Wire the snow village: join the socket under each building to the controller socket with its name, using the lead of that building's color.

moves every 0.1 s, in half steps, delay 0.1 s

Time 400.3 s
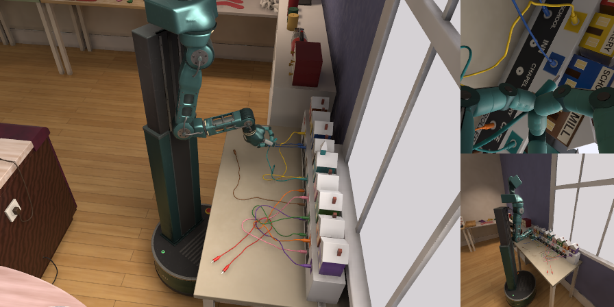C542 R560777579579557523560422484001t500490637i505503634m491505637e460735553

R549542490545564507500
R545546491546562509500
R540546494544556510500
R534544496540550511500
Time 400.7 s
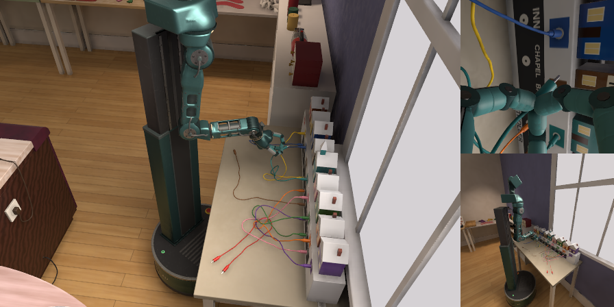C542 R571786576582557503545437437001t500490637i505503634m491505637e466736554

R526538496531542511500
R520530497525532508500t500510493i492495494m513492489
R512520497518522506500t500508494i494497496m511494491
R506508499
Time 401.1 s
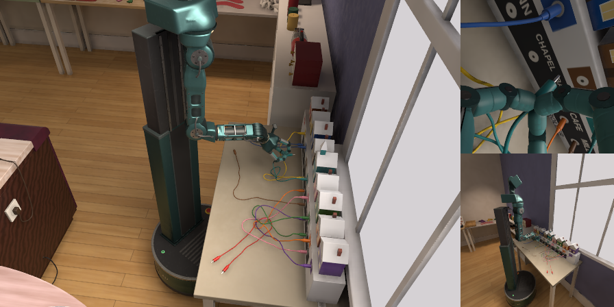C542 R577794575577563492525458413001t500490637i505503634m491505637e472737555

hold
R498500500500500500500
hold
hold
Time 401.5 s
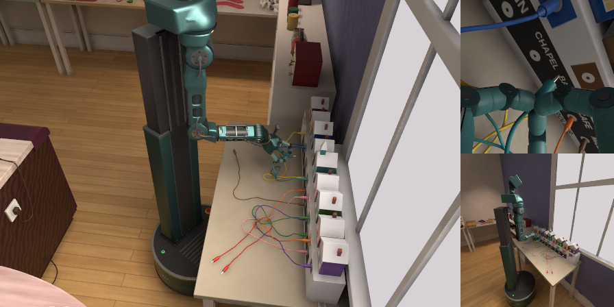C542 R577795574576564491521462410001t500490637i505503634m491505637e473737555

hold
R519522502501500506500
R535546502502502510500
R540558505501502514500
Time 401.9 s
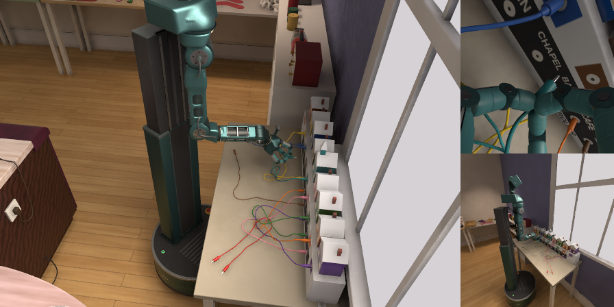C542 R579798575574566491522463410001t500490637i505503634m491505637e475737556

R529558509501500514500t500509494i493496495m512493491
R517550512501498514500t500510493i492495494m513492489
R507540513501498512500t500511492i491495493m515492488
R502522508t500510493i492495494m513493490
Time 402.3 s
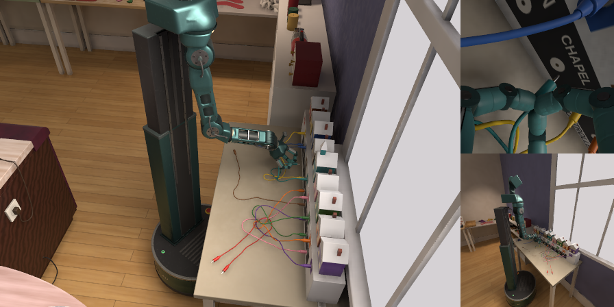C542 R585809576568573491526466410001t500490637i505503634m491505638e488736557

Rt500508494i494496496m511494491
hold
hold
R514500499500502502500
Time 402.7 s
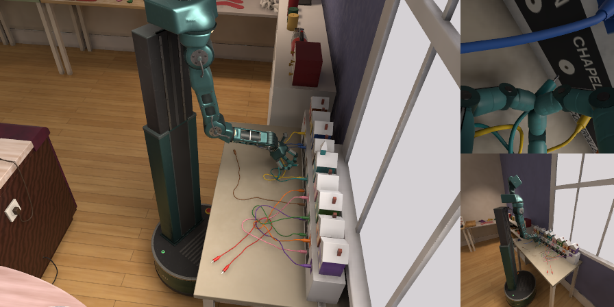C542 R585811577567574492526466410001t500490637i505503634m491505638e491736558

R524500498
R524498498
R514502497
R507504496
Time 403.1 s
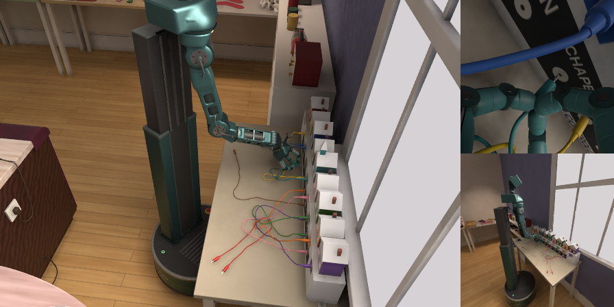C542 R589811577566575491526467409001t500490637i505503634m491505638e495735558

R507504496
R508500498
R508498498
R508498500
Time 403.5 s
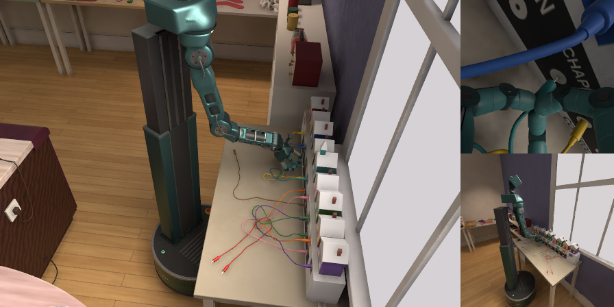C542 R590812576566575491526467409001t500490637i505503634m491505638e497735558

R510498500t500509494i493496495m512493491
Rt500510493i492495494m513492490
Rt500511492i491495493m514492488
Ri490494492m515491487
hold
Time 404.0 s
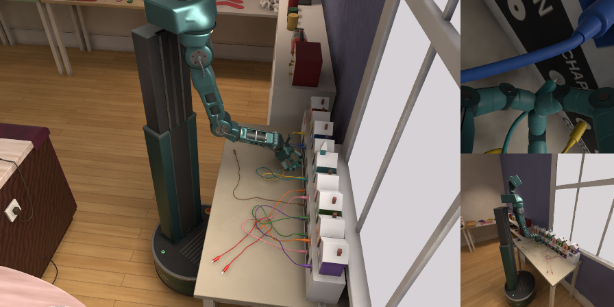C542 R590812576565575491526467409001t500490637i505503634m491505638e498735558

Rt500513490i488493490m517490485
R512496499500500490500t500515488i486492487m519489482
R516496498498500482500m520489482
R516498498497498480500
R520494497497498480500
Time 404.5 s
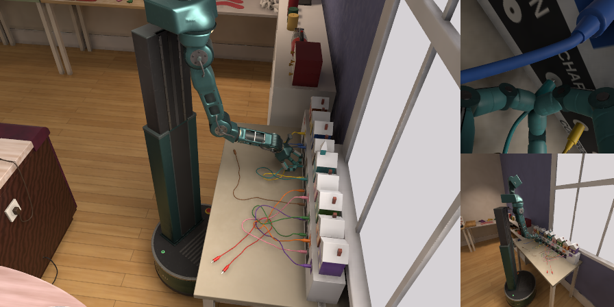C542 R591812576570571491524464410001t500490637i505503634m491505638e497735558

R528488497498498484500
R538484497
R544484495
R548484494
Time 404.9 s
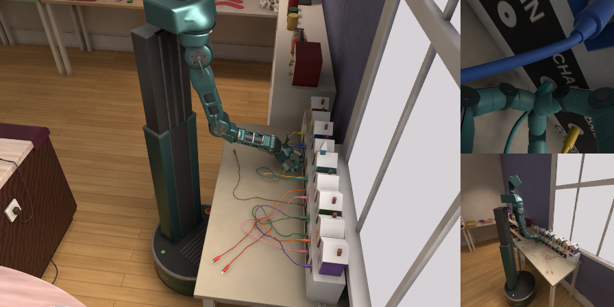C542 R593811576575566491523462410001t500490637i504502633m490506638e497735558

R548482494
R544484495
R524492498
R504498499
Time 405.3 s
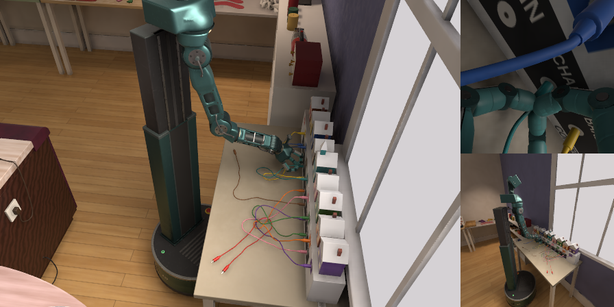C542 R593811576574566491523462410001t500489637i504502633m490506637e498735558

R500500500
R500500502
hold
hold
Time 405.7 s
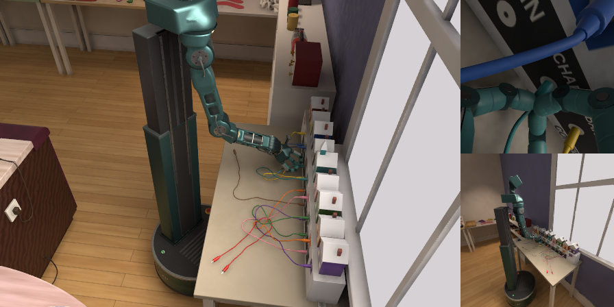C542 R593812576576564491522462410001t500490637i504502634m491505638e496735558

R500500500t500514489i488493489m518489483
Rt500509492i493496493m513493488
R498500500t500499497i504502500m502499495
R498498500t500492499i511506502m494503498
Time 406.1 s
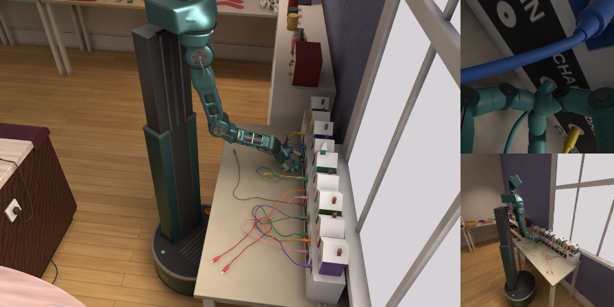C542 R593812576576564491522462410001t500489637i505503633m491505637e496735558

R496494501t500491500i512507503m493504499
R492486500t500492501m492505501
R486478501t500497500m496502501
R477468499498498500500
